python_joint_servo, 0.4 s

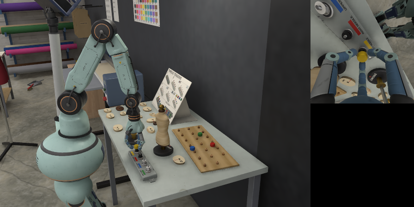R joints 24 21 144 6 12 -141, 265 -120 61, 0 0 -100, -37 93 0, 31, tips 0 -24 147, 20 12 146, -21 12 146. Torso joints 321. Base. Camera -75 -1384 782, 32 88 -35, 93 -35 -5
arm.servo_j([0.413, 0.370, 2.510, 0.107, 0.201, -2.466])
arm.gripper.move(0.031)
arm.move_thumb(0.000, -0.024, 0.147)
arm.move_index(0.020, 0.012, 0.146)
arm.move_middle(-0.021, 0.012, 0.146)
torso.move(0.321)
base.move(0.000, 0.000, 0.000)

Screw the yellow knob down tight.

arm.servo_j([0.414, 0.371, 2.508, 0.121, 0.206, -2.837])
arm.gripper.move(0.032)
arm.move_thumb(0.000, -0.023, 0.147)
arm.move_index(0.019, 0.011, 0.146)
arm.move_middle(-0.020, 0.012, 0.146)
